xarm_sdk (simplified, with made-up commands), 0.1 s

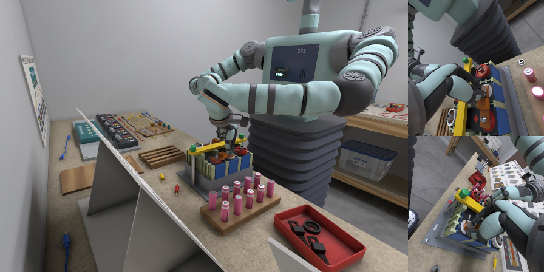R 369 -57 122, -1 -1 -100, 29 96 -2, 7, tips 12 26 104, 13 54 105, 5 37 56. L 425 49 122, 0 0 -100, 87 49 0, 3, tips 14 -28 104, 15 -51 106, 5 -37 55. Base. Camera 832 475 378, -55 -76 -34, -81 58 2
right.set_servo_cartesian([369.4, -56.5, 122.1, -179.1, -0.1, 163.1])
right.set_gripper_position(76)
right.move_thumb(11.6, 25.7, 103.9)
right.move_index(13.0, 53.9, 105.5)
right.move_middle(5.4, 37.1, 55.8)
left.set_servo_cartesian([424.6, 48.6, 122.2, -179.7, 0.0, 119.4])
left.set_gripper_position(31)
left.move_thumb(14.4, -28.4, 104.3)
left.move_index(14.7, -50.7, 105.6)
left.move_middle(5.3, -37.2, 55.0)
base.move(0.0, 0.0, 0.0)

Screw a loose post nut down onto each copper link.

right.set_servo_cartesian([370.3, -54.4, 122.6, -179.9, -0.2, 190.6])
right.set_gripper_position(87)
right.move_thumb(11.4, 24.0, 103.9)
right.move_index(13.1, 54.3, 105.2)
right.move_middle(5.4, 37.0, 55.9)
left.set_servo_cartesian([423.6, 49.7, 121.8, -180.2, -0.2, 142.4])
left.set_gripper_position(45)
left.move_thumb(13.4, -27.5, 104.3)
left.move_index(14.8, -52.0, 105.3)
left.move_middle(5.8, -37.3, 55.9)
